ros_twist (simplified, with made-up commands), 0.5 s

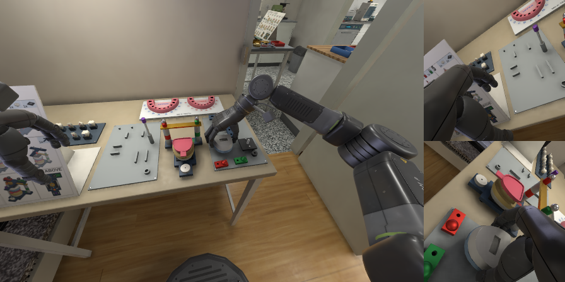R 514 -141 866, 0 0 -100, 0 100 0, 69, tips 15 3 125, 24 87 126, 6 87 125, -9 41 58, -21 40 52. L 394 247 1013, 1 0 -100, -99 -17 -1, 74, tips 15 -2 124, 24 -91 126, 7 -92 125, -10 -40 66, -21 -39 59. Base. Camera 173 -18 1247, 67 -16 -72, -20 -98 4

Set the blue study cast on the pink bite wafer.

right_twist: {linear: {x: -0.004, y: 0.068, z: 0.150}, angular: {x: 0.00, y: 0.00, z: -0.02}}
right_gripper: {position: 0.054}
right_thumb: {thumb_x: 0.000, thumb_y: 0.000, thumb_z: 0.000}
right_index: {index_x: 0.000, index_y: 0.000, index_z: 0.000}
right_middle: {middle_x: 0.000, middle_y: 0.000, middle_z: 0.000}
right_ring: {ring_x: -0.002, ring_y: 0.001, ring_z: -0.001}
right_little: {little_x: -0.001, little_y: 0.002, little_z: -0.001}
left_twist: {linear: {x: 0.000, y: -0.001, z: 0.000}, angular: {x: 0.00, y: 0.00, z: 0.00}}
left_gripper: {position: 0.075}
left_thumb: {thumb_x: 0.000, thumb_y: 0.000, thumb_z: 0.000}
left_index: {index_x: 0.000, index_y: 0.000, index_z: 0.000}
left_middle: {middle_x: 0.000, middle_y: 0.000, middle_z: 0.000}
left_ring: {ring_x: 0.000, ring_y: 0.000, ring_z: 0.000}
left_little: {little_x: 0.000, little_y: 0.000, little_z: 0.000}
cmd_vel: {linear: {x: 0.000, y: 0.000}, angular: {z: 0.000}}
